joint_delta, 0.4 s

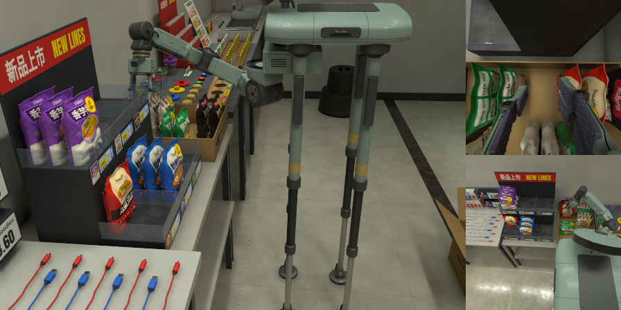R joints 48 94 -59 104 -67 100 -27, 674 99 1014, 0 37 -93, 100 1 0, 46. Torso joints 601. Base. Camera 122 1597 1568, 13 -88 -46, -99 -13 -3

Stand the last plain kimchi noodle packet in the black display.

R468538439366487490399500 B500500500
